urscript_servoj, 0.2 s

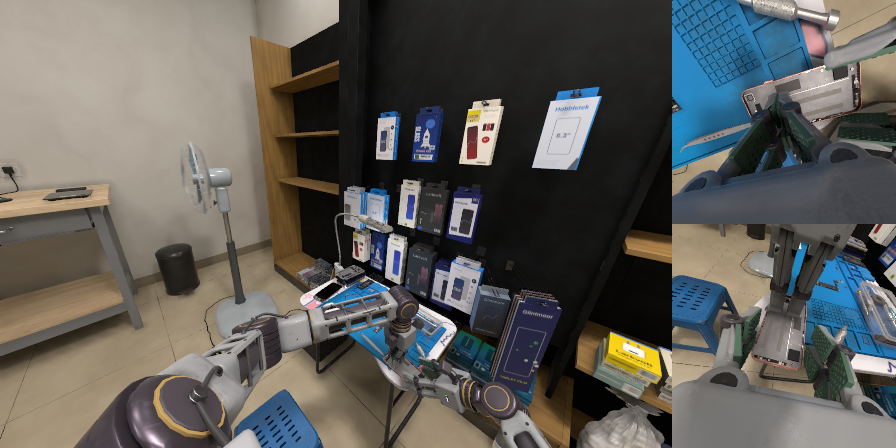R joints 42 -3 -54 58 81 -46 119, 604 258 34, 9 87 -49, 99 -10 0, 66. L joints 40 45 -43 88 56 -91 20, 607 331 27, 4 -1 -100, -13 -99 1, 0. Torso joints 46. Camera 89 70 692, 64 69 -33, 73 -68 0
servoj([0.7322, -0.0465, -0.9406, 1.0132, 1.4206, -0.7975, 2.0698]) # right
rq_move(104) # right
servoj([0.6911, 0.7933, -0.7568, 1.5362, 0.9839, -1.5898, 0.3461]) # left
rq_move(255) # left
set_torso([0.046])

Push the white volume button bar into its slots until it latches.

servoj([0.7310, -0.0456, -0.9416, 1.0161, 1.4159, -0.7925, 2.0758]) # right
rq_move(125) # right
servoj([0.6979, 0.7862, -0.7585, 1.5238, 0.9826, -1.5913, 0.3413]) # left
